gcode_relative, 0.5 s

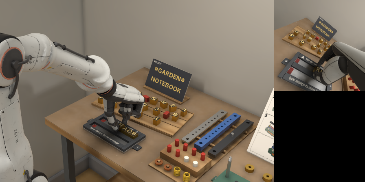R 542 86 43, 3 0 -100, 100 -8 3, 9, tips 22 44 176, 22 84 178, 10 64 89, -15 61 79, -31 59 72. Base. Camera -347 -662 870, 68 52 -52, 62 -78 3

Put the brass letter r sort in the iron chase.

G91 G1 X0.7 Y-3.5 Z-0.5 A0.0 B0.0 C0.0 S13.6
M100 (thumb) -1.1 -13.6 3.0
M100 (index) -1.5 13.2 3.4
